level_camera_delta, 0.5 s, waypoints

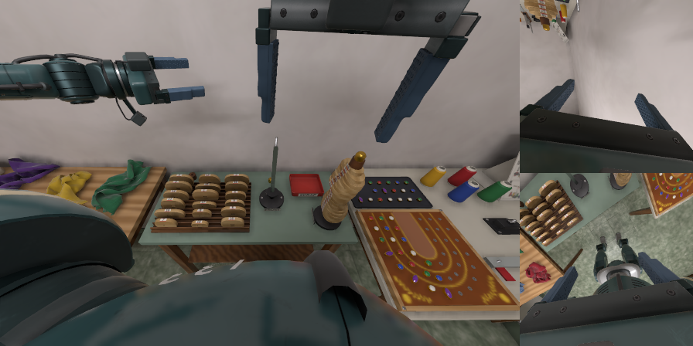R 67 92 170, 0 100 0, 95 0 -32, 110. L -162 135 443, 86 10 50, -47 -24 85, 110. Base. Head 18 46. Camera 1432, 0 72 69, 100 0 0

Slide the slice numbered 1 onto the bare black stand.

R500500500 L422677551401421465500
